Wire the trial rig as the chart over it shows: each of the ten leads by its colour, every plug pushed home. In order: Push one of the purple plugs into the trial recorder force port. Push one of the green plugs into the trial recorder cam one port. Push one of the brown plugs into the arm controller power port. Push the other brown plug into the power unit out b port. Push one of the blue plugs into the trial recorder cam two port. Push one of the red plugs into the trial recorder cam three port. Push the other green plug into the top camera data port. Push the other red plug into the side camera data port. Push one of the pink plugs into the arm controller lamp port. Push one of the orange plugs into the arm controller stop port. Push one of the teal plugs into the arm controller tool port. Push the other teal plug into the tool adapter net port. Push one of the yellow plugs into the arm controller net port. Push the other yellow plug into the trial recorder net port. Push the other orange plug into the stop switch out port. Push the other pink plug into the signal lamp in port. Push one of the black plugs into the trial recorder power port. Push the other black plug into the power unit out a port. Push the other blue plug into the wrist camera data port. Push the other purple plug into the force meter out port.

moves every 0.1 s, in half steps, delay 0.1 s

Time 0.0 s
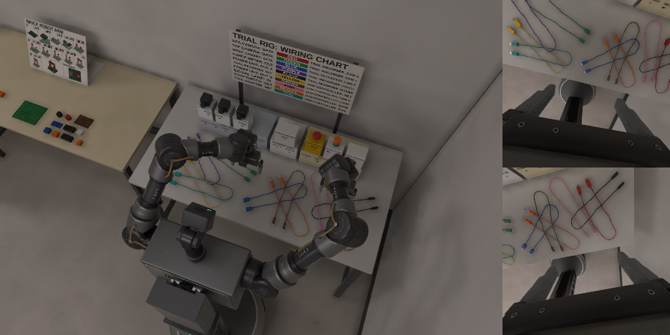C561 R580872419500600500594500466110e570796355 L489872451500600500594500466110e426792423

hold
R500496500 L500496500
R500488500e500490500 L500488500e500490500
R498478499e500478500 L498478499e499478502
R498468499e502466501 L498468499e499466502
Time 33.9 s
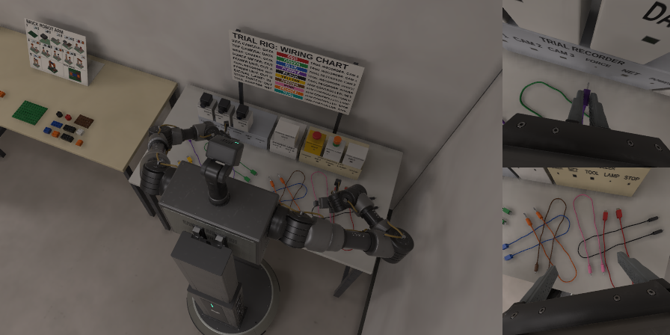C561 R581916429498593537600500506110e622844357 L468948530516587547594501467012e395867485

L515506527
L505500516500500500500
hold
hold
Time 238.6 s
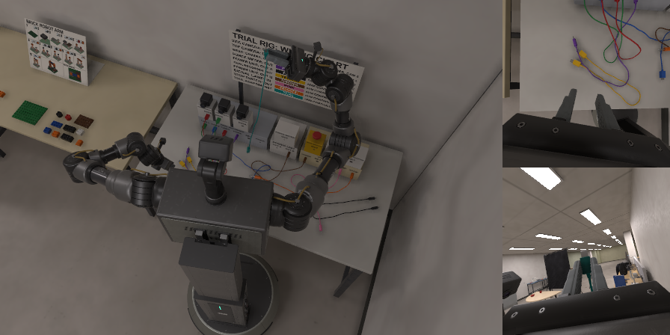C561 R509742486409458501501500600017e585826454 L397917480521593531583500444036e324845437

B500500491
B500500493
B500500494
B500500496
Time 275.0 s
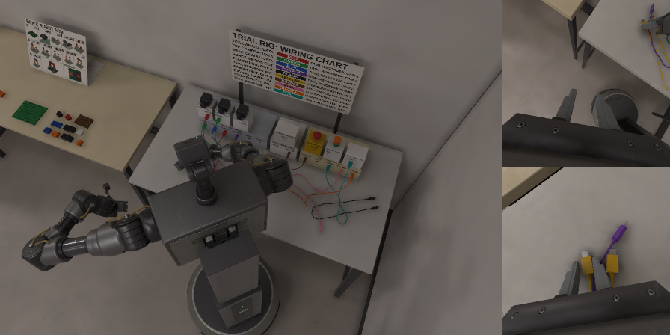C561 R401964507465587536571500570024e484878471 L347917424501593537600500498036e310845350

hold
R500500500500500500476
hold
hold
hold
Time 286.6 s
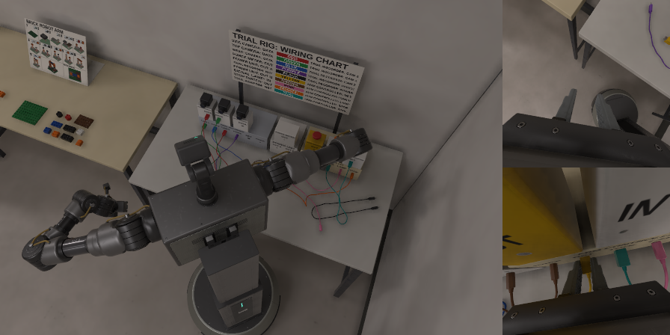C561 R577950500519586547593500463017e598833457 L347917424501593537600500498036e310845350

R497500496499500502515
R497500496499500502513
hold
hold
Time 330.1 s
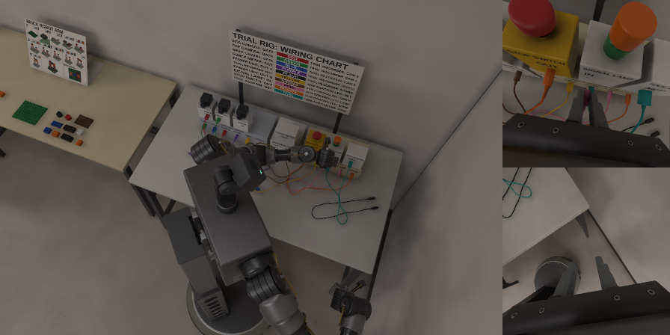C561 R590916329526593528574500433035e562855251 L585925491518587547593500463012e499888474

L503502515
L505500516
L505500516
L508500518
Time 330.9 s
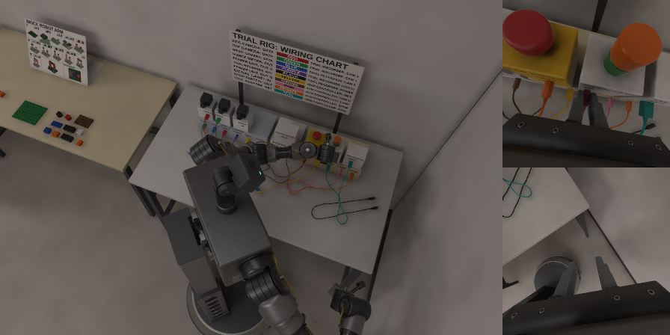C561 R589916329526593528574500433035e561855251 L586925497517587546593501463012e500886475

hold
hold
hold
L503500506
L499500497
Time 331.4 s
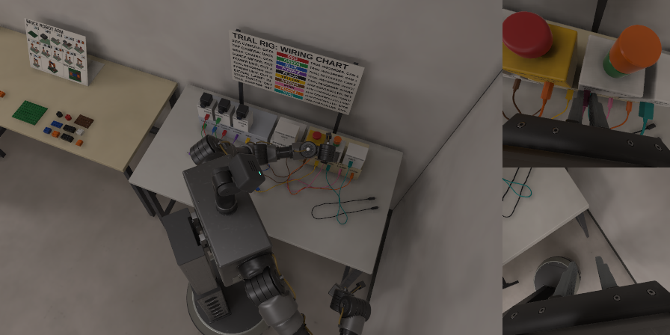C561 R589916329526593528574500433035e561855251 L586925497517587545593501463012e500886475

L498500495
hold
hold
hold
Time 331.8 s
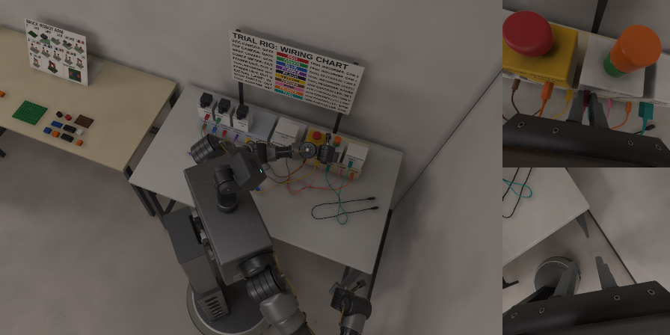C561 R590916330525593528575499433035e562855251 L586925497518587547593500463012e499887476

hold
R498500499 L498500495500500500514
L498500495500500500513
hold
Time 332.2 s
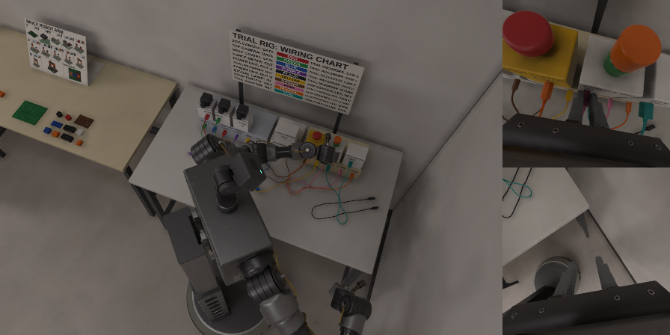C561 R590916330525593528574500433035e562855251 L586925497519586547593500463012e499887476

L499498497
hold
L499500502
R506504489500508500494e496488491 L496492495
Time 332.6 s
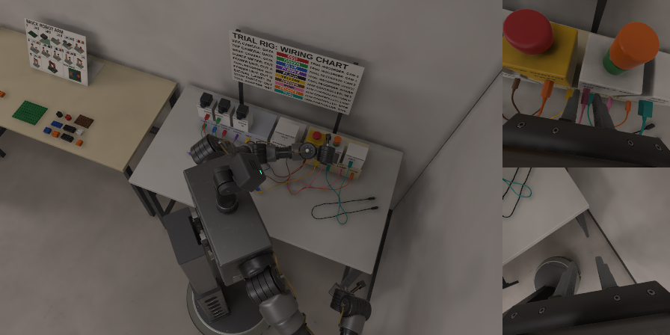C561 R590916329526593528574500433035e561855251 L586925496519586547593500463025e499887476

R517514468501522498500e488472473 L491478484
R525524450503532499500e477468462 L487460466
R524526443504534497500 L483450452500498500500
R520520454502528496500 L478448461505506498511
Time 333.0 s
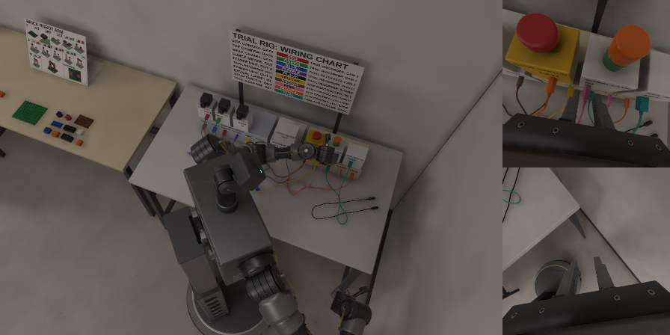C561 R593920322530592524563500422029e558850245 L584920491519586547593500463025e499888474

R511510476501514498500 L474456488515518494500
L472466510521526491500
L472468519522530489500
L471468516520532488500
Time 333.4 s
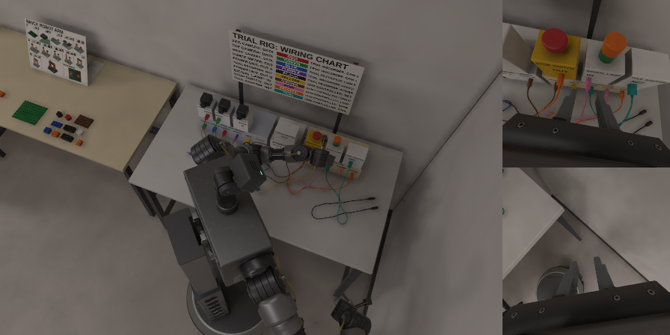C561 R595922317533592522555500417029e556848243 L580912488527581552589500454036e493889478

L468470512518532487500
L467470510517534486500
L466472509515534485500
L463474509514534487500
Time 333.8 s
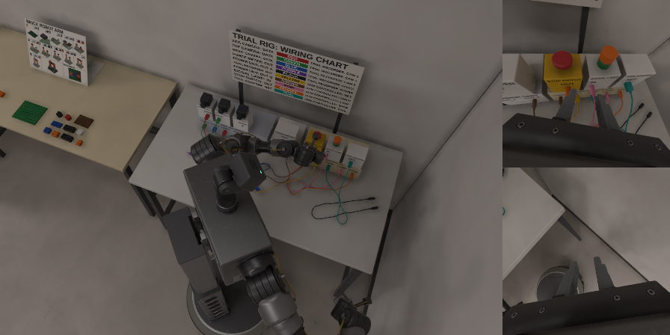C561 R595922318533592522555500417029e556848243 L573905491547571553575500434036e479887490

L459476507511536488500
L460478503508538489500e433404602
L459482500506538489500e439370612
L452488504504536493500e428378590
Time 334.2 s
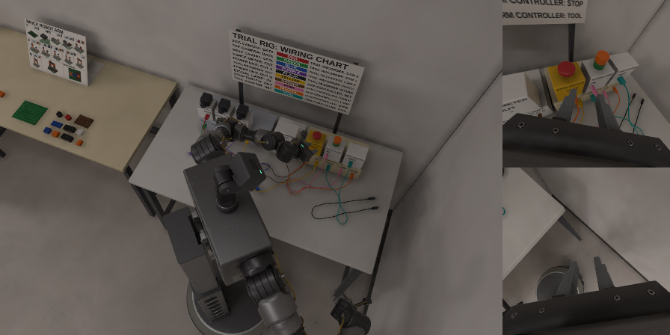C561 R595922318533592522555500417029e556848243 L565900492565561545556500417036e464875507

L444494502501538494500e412412552
L436490501501540494500e403422536
L428492499500540496500e402418529
L423500495499538502500e415414522
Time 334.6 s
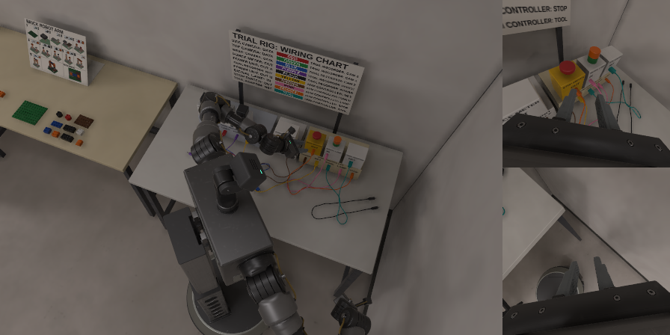C561 R595922318533592522555500417029e556848243 L554898493578557526532500405036e448854521

L425516491498534512500e440416518
L432530486497528526500
L444538485497520535500
L450544487497514539500
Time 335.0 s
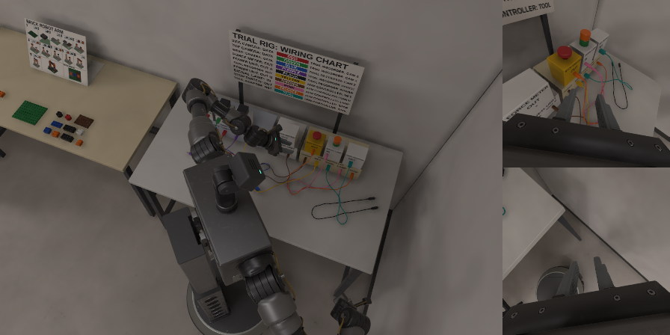C561 R595922318533592522555500417029e556848243 L539900491577563507509500400036e435838525

L454546488499510540500
L457546488499508540500
L458546489500506541500
L465540490501504539500
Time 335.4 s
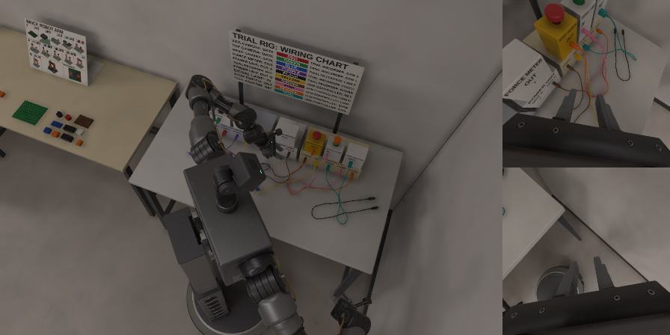C561 R595922318533592522555500417029e556848243 L528910487555584499499499400036e442837526

L474530493502504530500
L486520497503502520500
L494510499501500510500
hold
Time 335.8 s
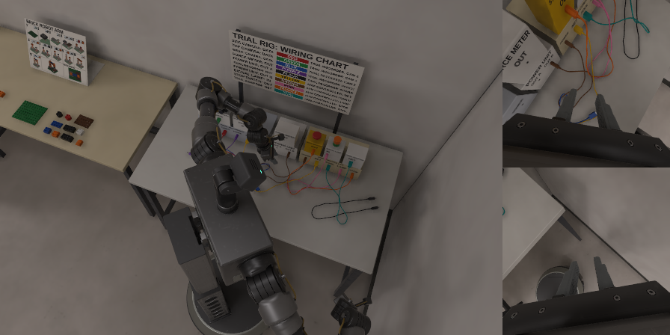C561 R595922318533592522555500417029e556848243 L523916486539592499497500400036e449839526

hold
hold
hold
hold
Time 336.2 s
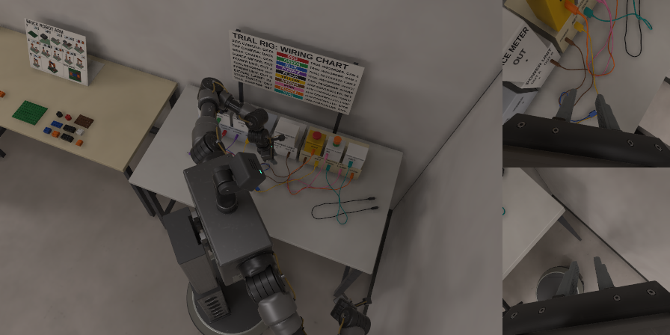C561 R595922318533592522555500417029e556848243 L522916486538593499497500400036e450840526

B500500501
B500500507
B500500516
B500500526
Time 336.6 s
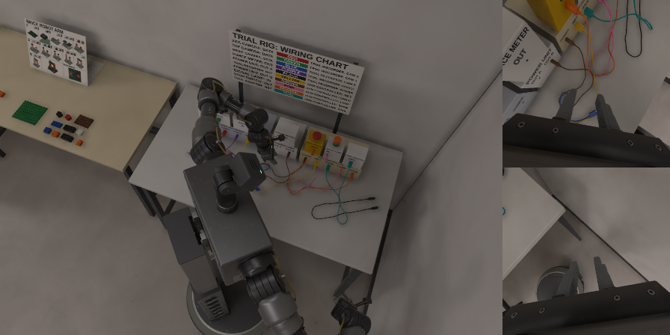C561 R596922319533592522556500417029e557848244 L522916486538593499498500400036e449840526

B500500535
L497500501 B500500543
R501500503 L497500501 B500500550
L497500501 B501500557
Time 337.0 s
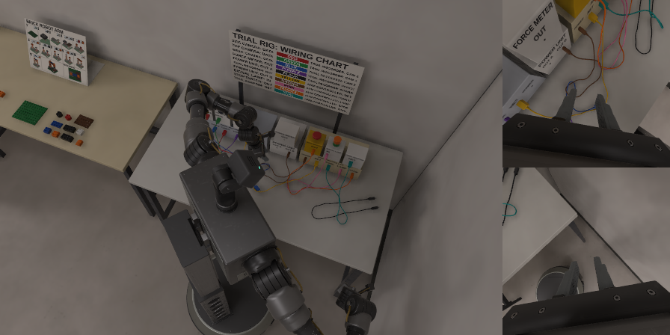C561 R600922332530592525564500423029e569848254 L509916491537593503508500400036e433840524

R499498502 B501500563
B501500570
R499500502 B501500574
L497500501 B501500578
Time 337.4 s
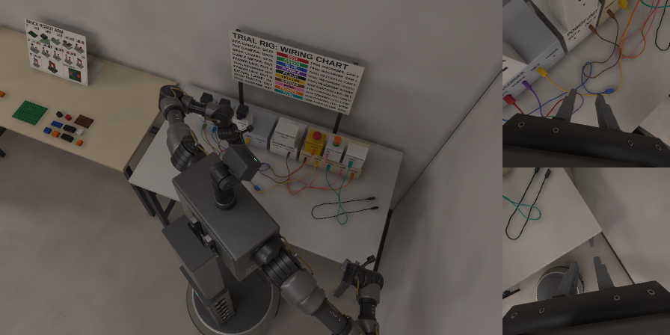C561 R604922359525592531578500437029e589849276 L485916498536593510527500404036e404840515

B501500578
B501500580
B501500580
B501500579
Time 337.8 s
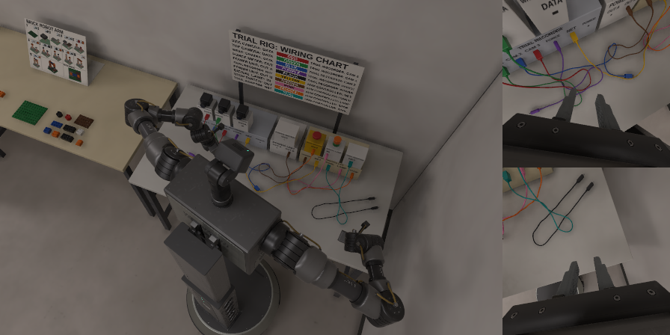C561 R602922397516592536592500460029e611849317 L449916498532593520552500415036e363840489

B501500577
B501500573
B501499568
B501499563
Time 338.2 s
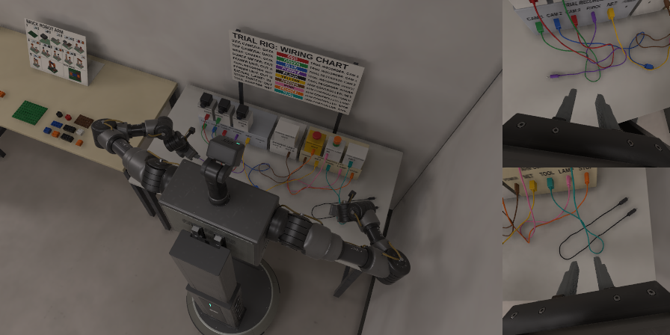C561 R593922424508592539598500480029e618849344 L423916492528593526568500427036e343840470

B501499557
B501499550
L502500501 B501499542
R501500498 B501499532
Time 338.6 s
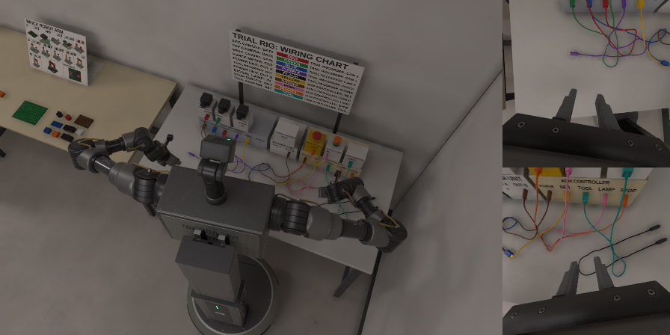C561 R581922446501592540600500498029e620849371 L401916483522593530580500440036e327840446

B501499524
L503498499 B501499516
R502500496 L504498500
hold
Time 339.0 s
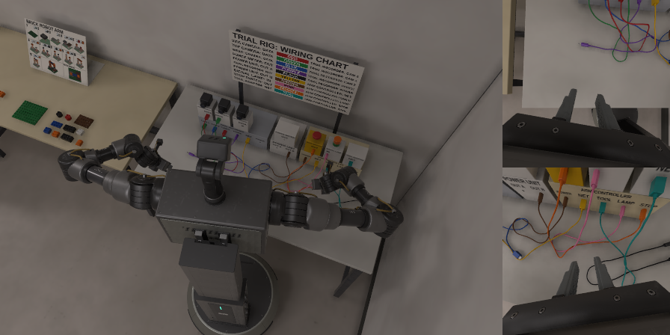C561 R575922455498592540600500505029e619849383 L393916478520593532585500447036e322840436

L502500501
hold
hold
hold
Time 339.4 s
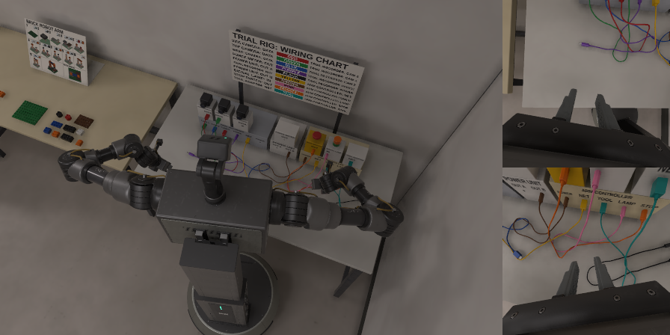C561 R575922455498592540600500506029e619848383 L393916478520593532585500447036e322840436

R521502495500512500500 B500500500
R542506489502524501500
R558508486503534499500
R564510487503538499500
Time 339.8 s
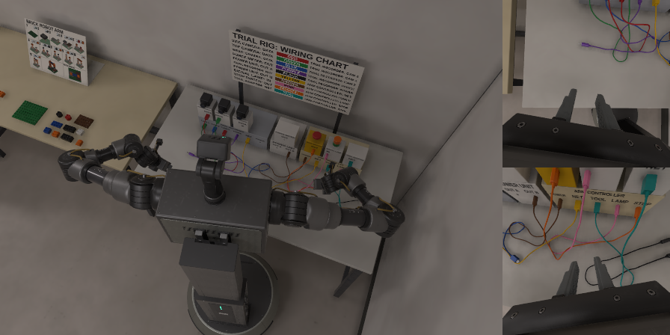C561 R579922454501592540600500497029e620846381 L393916478520593532585500447036e322840436

R568510489504540500500
R568512487503540499500
R572512485504540497500
R572512485504540497500
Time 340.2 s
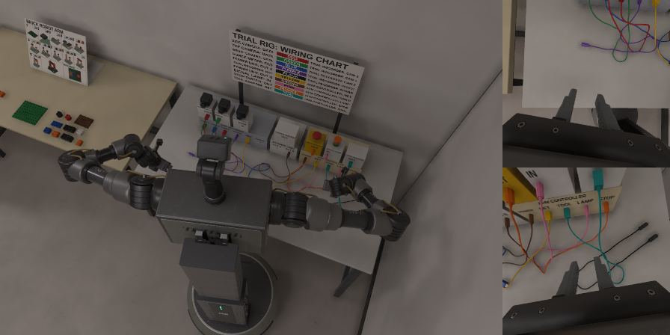C561 R592925451512591540595500470029e622841377 L393916478520593532585500447036e322840436

R575512484504540497500
R575514484504540497500
R575516484504540497500
R572518485503540499500
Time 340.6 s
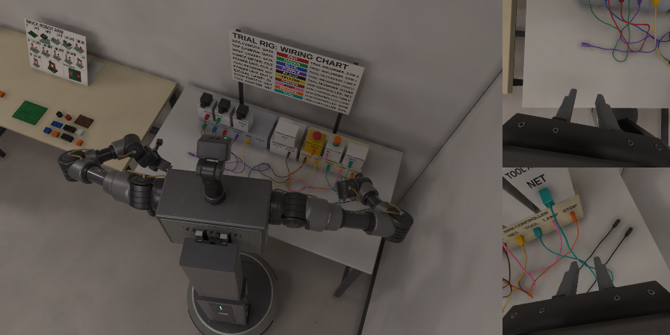C561 R608927448525590537583500444029e623837374 L393916478520593532585500447036e322840436

R572522485501540498500
R572526485502540496500
R574538486502540496500
R571548486502540496500
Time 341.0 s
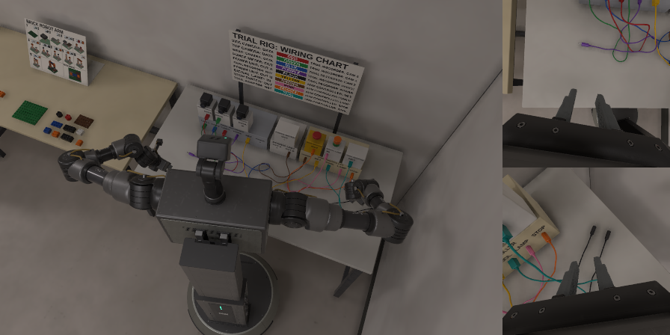C561 R623932445536589530563500423029e623838373 L393916478520593532585500447036e322840436

R570556493502540496500
R570558497502540496500
R566556500500538496500
R558554502500538496500
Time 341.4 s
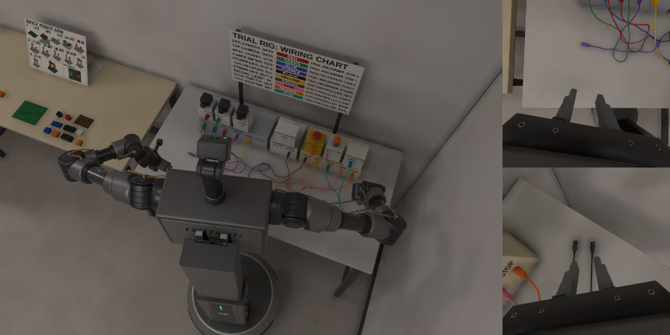C561 R638943443544588519539500408029e619848375 L393916478520593532585500447036e322840436

R541544504501530498500
R527532505501520498500
R513516505
hold
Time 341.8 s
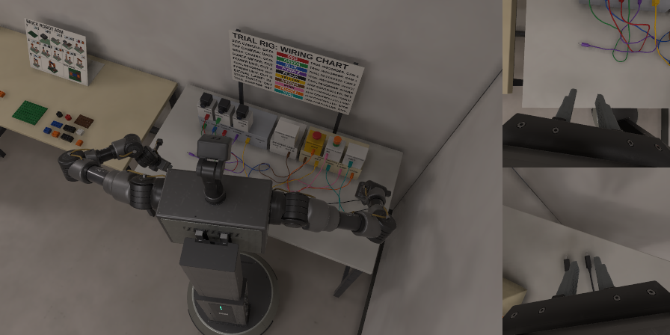C561 R647952443549587509518500402029e615859381 L393916478520593532585500447036e322840436

hold
R499498502500500500500
R500500500
hold
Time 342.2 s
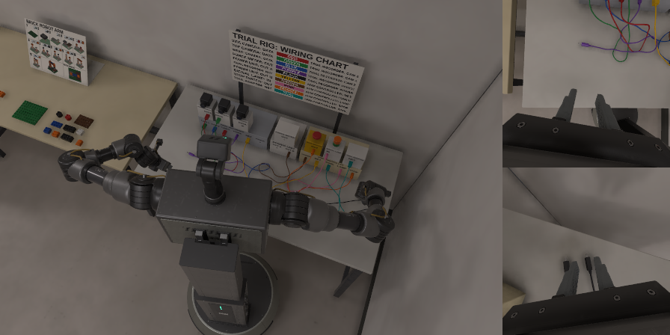C561 R648953444549587509517500402029e614860381 L393916478520593532585500447036e322840436

hold
hold
R503524499
R503548499500502500500
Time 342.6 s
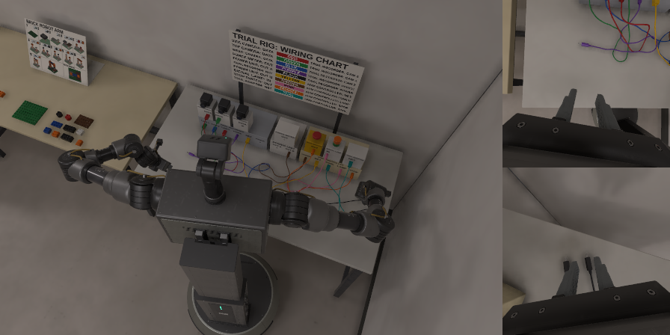C561 R648955444549587509517500402029e613860382 L393916478520593532585500447036e322840436

R501552498e482526515
R503536499
R500522500
R498510499
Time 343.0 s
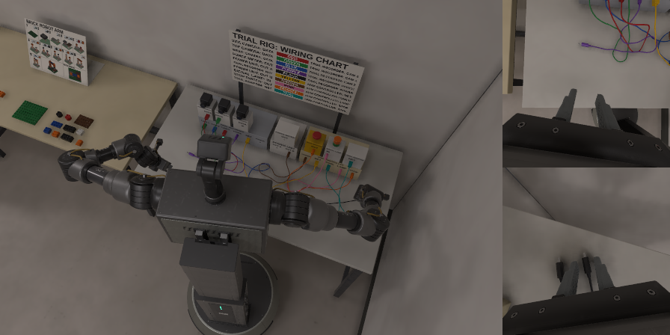C561 R648963444549587508516500401029e611864384 L393916478520593532585500447036e322840436

R498504499
hold
hold
R500500500500500500471
hold
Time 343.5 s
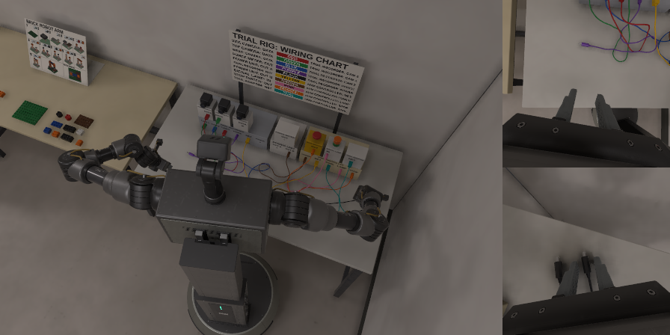C561 R648964444549587508517500401029e610865384 L393916478520593532585500447036e322840436

hold
hold
hold
hold
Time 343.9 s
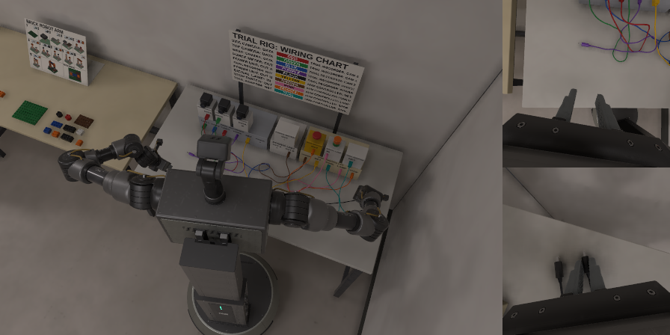C561 R648964443549587508517500401012e610865384 L393916478520593532585500447036e322840436

R500496500
R500478500500496500500
R500454500500494500500
R502422501500490500500
R499398502499486502500
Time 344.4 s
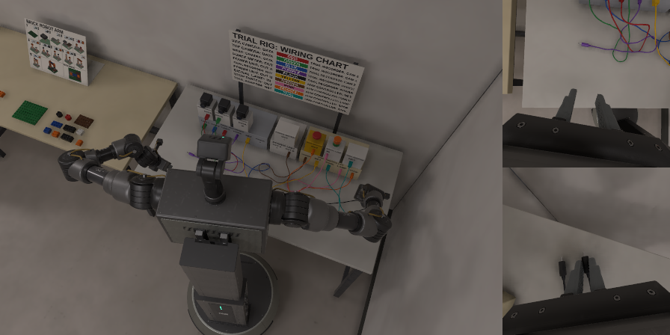C561 R648955444549587510521500402012e614859381 L393916478520593532585500447036e322840436

R499384502499484502500
R499380502499486502500e540408485
R501382503499486502500
R501382503499486502500
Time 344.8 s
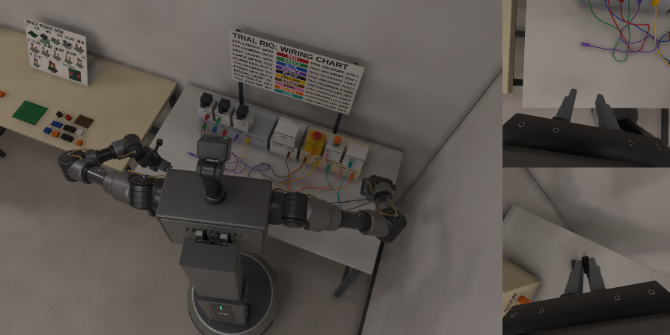C561 R648931444547587516531500405012e622841377 L393916478520593532585500447036e322840436

R500382500499488502500
R500380500499488502500
R500382500499488502500
R499382502499488502500
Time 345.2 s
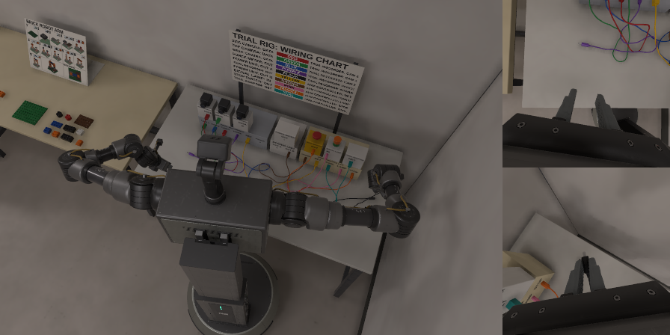C561 R648907444545587520540500408012e626822374 L393916478520593532585500447036e322840436

R499382502499488502500
R500380500499488502500
R500380500499490502500
R500380500499490502500
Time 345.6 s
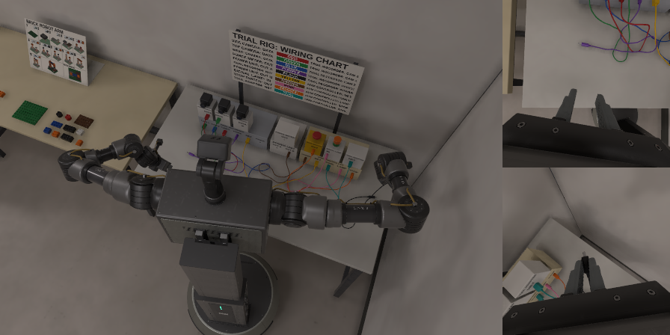C561 R648883444543587523547500412012e626803371 L393916478520593532585500447036e322840436

R500382500499488502500e485416482
R500382500499488502500e479408484
R499382502499488502500e476414485
R499382502500488500500e468408483
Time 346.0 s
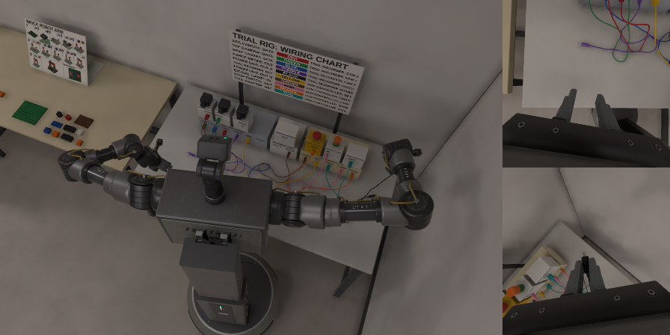C561 R648861444540588525553500415012e623790369 L393916478520593532585500447036e322840436

R499382502500488500500e461402483
R499380502499486502500e460412485
R497382501499486502500
R498384499499486502500
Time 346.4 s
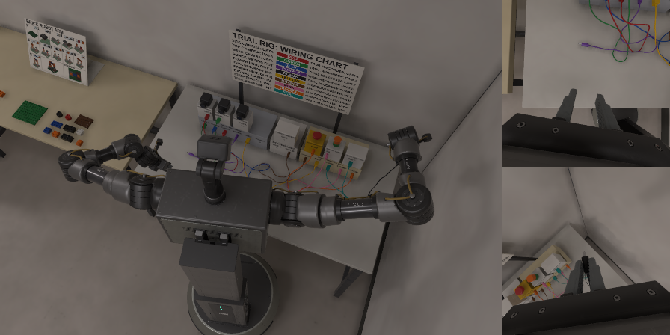C561 R647837445537588529561500421012e616771365 L393916478520593532585500447036e322840436

R500382500500486500500
R499384502500484500500e451428498
R499382502500482500500e440420501
R497382501499480502500e442428507
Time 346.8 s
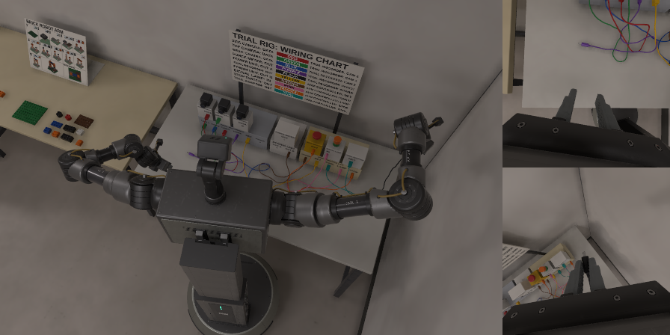C561 R647813445534588532569500428012e608758364 L393916478520593532585500447036e322840436

R496382500499478502500
R497384501500474500500
R497404501500468500500
R497424501500466500500
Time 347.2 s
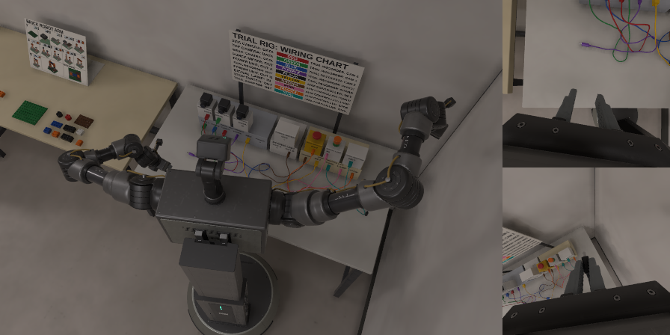C561 R646789445527589537581500441012e596744366 L393916478520593532585500447036e322840436

R498456499500476500500
hold
hold
hold
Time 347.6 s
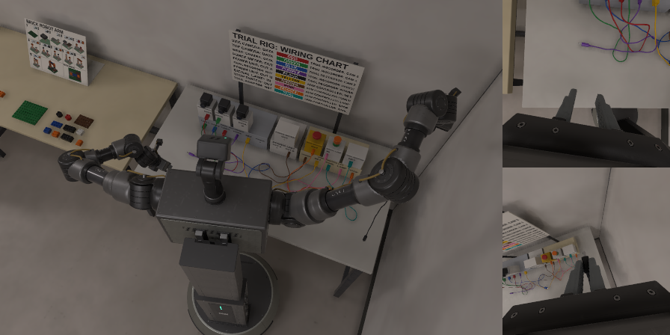C561 R645781445522589540588500453012e592740369 L393916478520593532585500447036e322840436

hold
hold
R501502498
hold
